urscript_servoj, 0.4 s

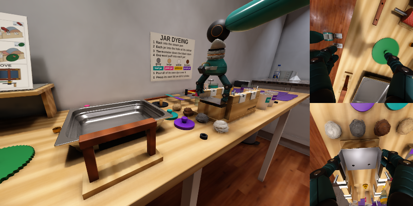R joints 71 114 -78 106 98 -73 24, 323 -572 973, 0 -14 -99, 97 -25 4, 93, tips 0 -57 146, 12 53 146, -12 53 146. L joints 106 48 -81 104 -81 92 79, 432 95 1024, 6 15 -99, 100 3 6, 114, tips 0 66 146, 12 -65 146, -12 -65 146. Torso joints 481. Base. Head -46 17. Camera 173 -67 1081, 67 -69 -30, -72 -70 0
servoj([1.2434, 1.9908, -1.3691, 1.8507, 1.7055, -1.2709, 0.4268]) # right
rq_move(66) # right
set_thumb([0.000, -0.057, 0.146]) # right
set_index([0.012, 0.053, 0.146]) # right
set_middle([-0.012, 0.053, 0.146]) # right
servoj([1.8530, 0.8334, -1.4165, 1.8072, -1.4206, 1.6050, 1.3837]) # left
rq_move(25) # left
set_thumb([0.000, 0.066, 0.146]) # left
set_index([0.012, -0.065, 0.146]) # left
set_middle([-0.012, -0.065, 0.146]) # left
set_torso([0.481])
set_base([0.000, 0.000, 0.0000])
set_head([-0.8004, 0.3002])

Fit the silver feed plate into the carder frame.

servoj([1.2325, 1.9861, -1.3769, 1.8543, 1.6980, -1.2526, 0.4334]) # right
rq_move(96) # right
set_thumb([0.000, -0.020, 0.142]) # right
set_index([0.012, 0.022, 0.144]) # right
set_middle([-0.012, 0.025, 0.145]) # right
set_thumb([0.000, 0.066, 0.145]) # left
